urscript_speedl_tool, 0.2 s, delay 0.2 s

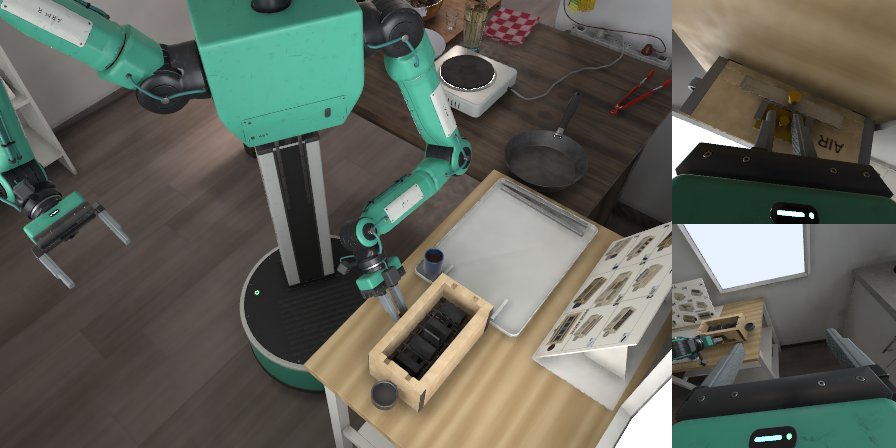R -483 815 589, 69 40 -60, -66 1 -75, 110. L 75 1169 658, 41 68 -61, 65 25 72, 22. Base. Camera 1242, -5 78 62, 100 6 0

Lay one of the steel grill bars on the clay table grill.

speedl(in_tool([0.000, 0.000, 0.000, 0.00, 0.00, 0.00]), a=5) # right
rq_move(0) # right
speedl(in_tool([0.024, -0.004, -0.069, -0.01, -0.01, -0.09]), a=5) # left
rq_move(205) # left
set_base([0.000, 0.000, 0.00])
